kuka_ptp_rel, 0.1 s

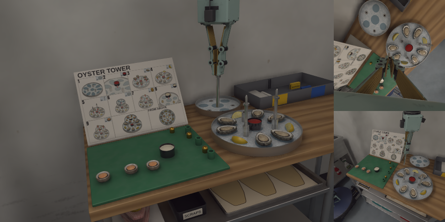R joints -30 52 69 1 60 -1, 856 480 254, -3 0 -100, 50 -86 -1, 6. Torso joints 222. Base. Camera 400 -396 505, 25 89 -38, 95 -31 -9

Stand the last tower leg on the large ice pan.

PTP_REL {A1 0.87, A2 2.10, A3 -4.27, A4 0.00, A5 2.18, A6 -0.87}
GRIP(0.0)
